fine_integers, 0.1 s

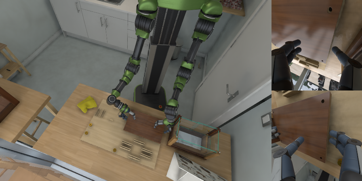R 588 -309 886, 31 42 -85, -21 -85 -49, 69, tips 0 -44 145, 12 42 147, -12 43 147. L 679 -51 882, 16 -42 -89, 42 85 -33, 85, tips 0 52 146, 12 -50 146, -12 -50 146. Base. Camera 1062 -332 2038, -55 5 -83, 1 100 6
58848,-30911,88634,-26070,3898,-3458,6942,0,-4405,14548,1152,4238,14675,-1151,4256,14665,67896,-5065,88238,5650,27792,-5740,8468,0,5153,14550,1151,-5038,14646,-1152,-5013,14649,0,0,0

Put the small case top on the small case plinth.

59142,-30008,87915,-26094,3900,-3473,6981,0,-4428,14549,1152,4271,14676,-1152,4289,14666,67633,-5974,87628,5642,27778,-5731,8510,0,5180,14548,1152,-5073,14644,-1152,-5076,14630,24,9,-3
